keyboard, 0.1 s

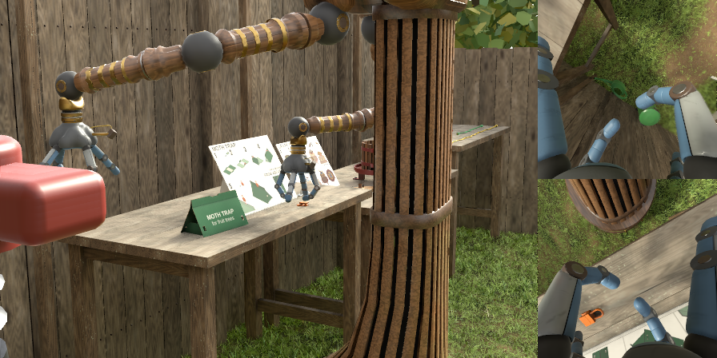R 102 565 2717, -3 99 -12, -96 0 27, 41, tips 0 -30 163, 144 0 160, 0 30 163, -146 0 157. L -560 366 2030, 0 100 0, 78 0 -63, 46, tips 0 33 163, 147 0 157, 0 -33 163, -146 0 157. Base. Camera 615, 0 17 98, 100 1 0

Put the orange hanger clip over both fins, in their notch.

R> d3 r4 w17 i1 e3 x1
